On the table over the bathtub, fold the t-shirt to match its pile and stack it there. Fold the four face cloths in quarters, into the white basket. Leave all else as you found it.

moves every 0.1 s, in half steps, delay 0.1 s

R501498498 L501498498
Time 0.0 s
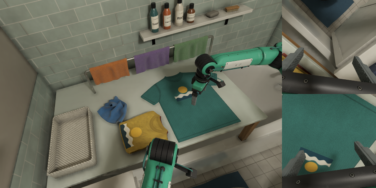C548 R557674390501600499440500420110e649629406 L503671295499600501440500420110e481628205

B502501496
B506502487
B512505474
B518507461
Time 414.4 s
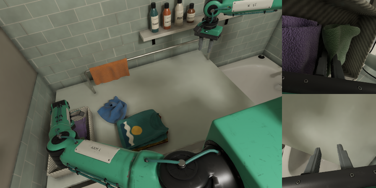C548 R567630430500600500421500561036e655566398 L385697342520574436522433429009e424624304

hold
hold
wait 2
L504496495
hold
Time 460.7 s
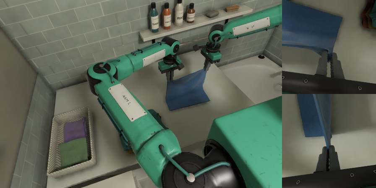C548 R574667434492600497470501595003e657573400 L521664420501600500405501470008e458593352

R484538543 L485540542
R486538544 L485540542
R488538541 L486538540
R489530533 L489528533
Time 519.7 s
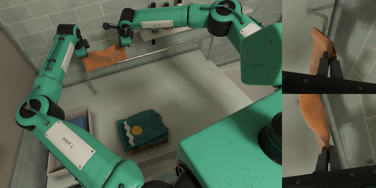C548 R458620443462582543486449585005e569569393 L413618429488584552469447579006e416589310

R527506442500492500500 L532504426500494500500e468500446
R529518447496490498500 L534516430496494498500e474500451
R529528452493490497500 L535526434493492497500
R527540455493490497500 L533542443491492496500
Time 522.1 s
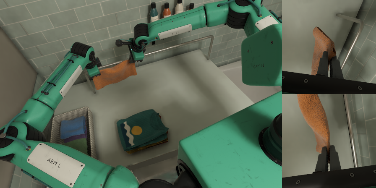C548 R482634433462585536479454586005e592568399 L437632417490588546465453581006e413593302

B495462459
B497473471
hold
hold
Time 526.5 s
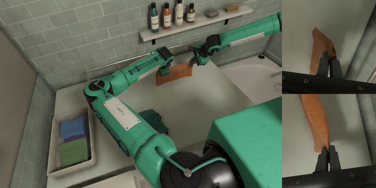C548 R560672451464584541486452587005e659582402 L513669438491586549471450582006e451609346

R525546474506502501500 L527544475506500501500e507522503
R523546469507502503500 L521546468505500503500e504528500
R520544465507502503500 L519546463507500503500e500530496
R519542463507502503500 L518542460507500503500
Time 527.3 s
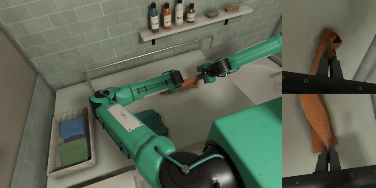C548 R568689436462578550491443582005e669600401 L520687424488580558472441576006e450621344

R516538455510502502500 L513536453508498502500
R515538454508502502500e509542495 L514538456506498501500e502528492
R513538453505502503500 L514538456505500503500
R512536455 L515534454505500503500
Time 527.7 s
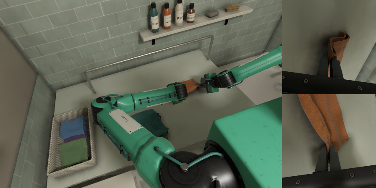C548 R571698427462574555493439579005e672609399 L523695414486577562473437573006e450627341

R511528461502500501500e513540491 L511526461
R508516473e514538489 L506516472
R505506485e510524492 L503506484
R503502495
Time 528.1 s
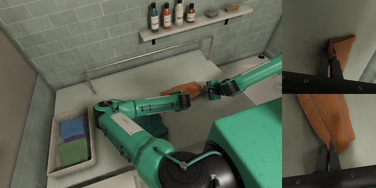C548 R573702421462574555493438578005e675617397 L525699408486576563473436572006e450631340

hold
L500500500
R499496497 L500496500
R498484499498500499500 L500486500496500498500
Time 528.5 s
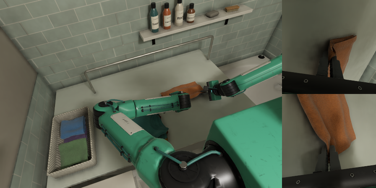C548 R573702421462574555493438578005e676617397 L525700408486577563473436572006e450631340

R499472502493498497500 L499474502493502497500
R499460502489496495500 L497462501488502497500
R498452499485496495500 L497454501485502495500
R499448497483496494500e495436506 L499450502481502493500
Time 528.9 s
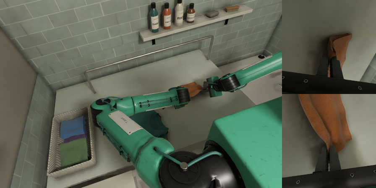C548 R572695422463579548489445583005e676608398 L525692409489582556472443577006e449625341

R499446497481496493500 L500448500481500493500
R501446494479494493500 L503446495479500493500
R502448490477494492500 L503448488475502493500e495460506
R503448484476494491500 L503448484475502493500e498458508
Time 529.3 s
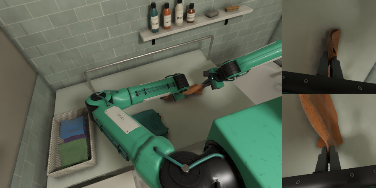C548 R573684421465587534484459590005e676594398 L525681408493590542470458586006e448617342

R506450478474494490500 L505448480476502491500
R508450473473492492500e496450494 L506450477474502490500
R508452468471492491500 L509452471471502491500
R510456465469492490500 L511456466467502489500
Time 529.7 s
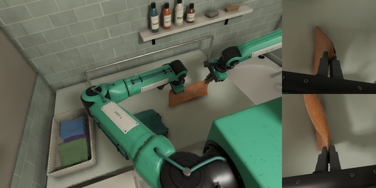C548 R574673416470594514476478595005e676584396 L527671403500597523470478593006e447610343

R510464458467492489500 L511462461467502489500
R510474463473492492500 L510472465473502492500
R506482472481494493500 L508482473481502493500
R504490482 L505490485
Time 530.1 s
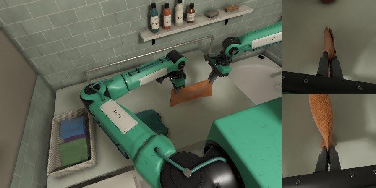C548 R576667409475597495471498596005e677582396 L529665396506600504470498596006e447608343

R502496492496500498500 L501496494496500498500
hold
hold
hold
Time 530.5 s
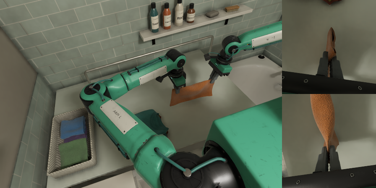C548 R576667408475597493471499596005e677582395 L529664396507600502470500596006e447608343

hold
hold
hold
hold
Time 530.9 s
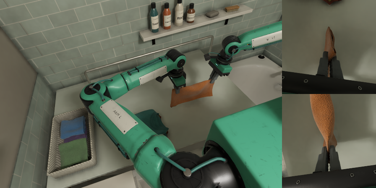C548 R576667408475597493471499596005e677582395 L529664396507600502470500596006e447608343

hold
hold
hold
hold
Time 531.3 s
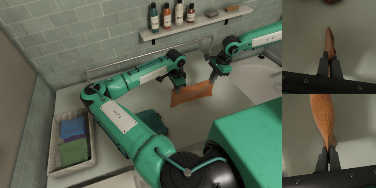C548 R576667408475597493471499596005e677582395 L529664396507600502470500596006e447608343

hold
hold
hold
R503496488492498498500 L503498488494500499500
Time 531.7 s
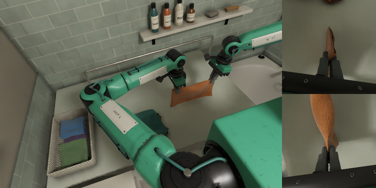C548 R576667408475597493471499596005e677582395 L529664396507600502470500596006e447608343

R506496477486496496500 L506496477488500497500
R511498467483494494500 L509496467483502494500
R511498461477492492500 L511496461477502492500
R512498459476492491500e490508507 L512498459475502493500
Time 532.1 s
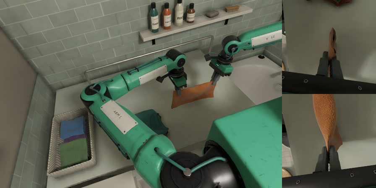C548 R579666401481595477466515593005e676583396 L531664389511599488472515595006e448610343

R511498461475494493500e489506506 L511498461475502493500
R513498462475494493500 L511498461475502493500e506506505
R511500461476492491500 L511500461475502493500
R511502461476492491500 L511502461476502491500
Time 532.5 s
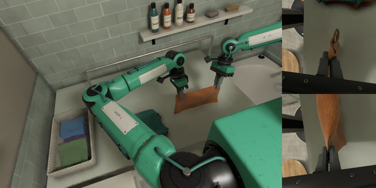C548 R581666394486591462463531588005e675585397 L533664382515595472474532591006e449611344

R510506463475494493500 L511506461476500491500
R509510471475494493500 L509510471475500493500
R504514482477492492500 L505512485475502493500
R500520500481494493500 L498520499481502493500
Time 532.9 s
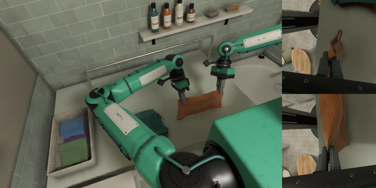C548 R583669389494583444461550578005e671589399 L535667376521586453477551583005e450617344

R494526513486496496500 L494526513487500494500
R493526521491498496500 L493526519491500496500
R492522523493498497500 L492522523492502498500
R490518526 L490520526
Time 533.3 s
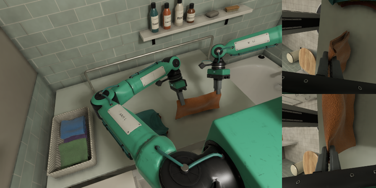C548 R581674393497579438461556573005e666594402 L534672380522582447479557579005e453621346

R490516531 L488518530498500499500
R490514531498500499500 L488514532
R488514530e467508509 L488514530
R488516530498498499500e465510508 L488516530498500499500e521500516
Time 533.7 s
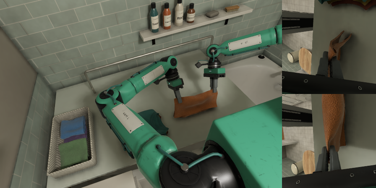C548 R579679401497578437461557572005e661597403 L531677388523581446480558579005e457623348

R489518528498498499500 L489518528496500498500
R492518527496500498500 L491518529496500498500
R491520524496500498500 L493520525
R493516519 L492516518497500501500
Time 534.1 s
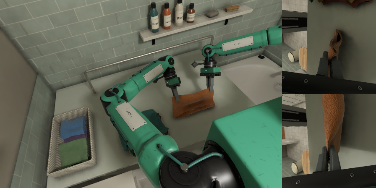C548 R577683407498576435461559571005e655601405 L529680394523579444480560577005e461624351

R495510511498498499500 L493510510
R497504505 L498504504
hold
hold
